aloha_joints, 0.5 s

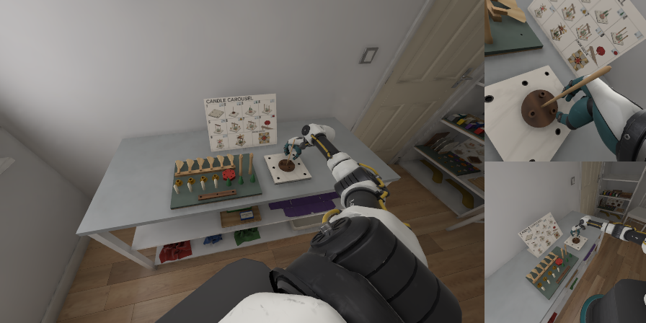R joints 15 59 61 76 -55 -32, 430 -652 68, 1 2 -100, 100 2 1, 31, tips 15 24 124, 24 71 125, 6 70 125, -10 40 60, -22 40 54. Torso joints 361. Base. Head -36 45. Camera 69 -55 683, 56 -41 -72, -59 -81 1
[0.268, 1.032, 1.060, 1.328, -0.965, -0.565, 0.33, 0.015, 0.024, 0.124, 0.024, 0.071, 0.125, 0.006, 0.070, 0.125, -0.010, 0.040, 0.060, -0.022, 0.040, 0.054, 0.361, 0.000, 0.000, 0.000, -0.626, 0.779]

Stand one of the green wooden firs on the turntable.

[0.356, 0.999, 1.338, 0.941, -1.113, 0.049, 0.33, 0.015, 0.024, 0.125, 0.024, 0.070, 0.125, 0.006, 0.070, 0.125, -0.010, 0.040, 0.065, -0.021, 0.040, 0.060, 0.361, 0.000, 0.000, 0.000, -0.625, 0.778]
